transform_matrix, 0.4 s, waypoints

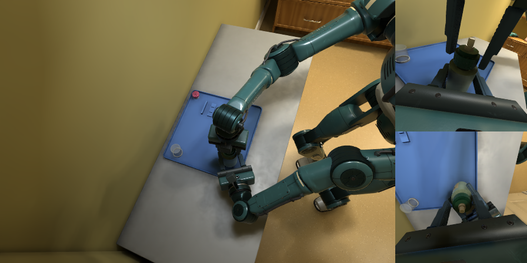R 570 -51 112, 1 1 -100, -87 49 0, 52. L 569 -53 64, -7 -97 -21, -100 8 -1, 53. Base. Camera 648 237 886, 0 -44 -90, -96 26 -13
right matrix: -0.493 -0.870 0.007 0.570 -0.870 0.493 0.009 -0.051 -0.011 -0.001 -1.000 0.112; gripper: 0.052
left matrix: -0.023 -0.997 -0.074 0.569 -0.213 0.077 -0.974 -0.053 0.977 -0.006 -0.214 0.064; gripper: 0.053
base: 0.000 0.000 0.000

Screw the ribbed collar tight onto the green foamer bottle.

right matrix: 0.265 -0.964 0.007 0.570 -0.964 -0.265 0.010 -0.050 -0.008 -0.010 -1.000 0.112
left matrix: -0.021 -0.997 -0.078 0.569 -0.219 0.081 -0.972 -0.053 0.976 -0.003 -0.220 0.063; gripper: 0.044
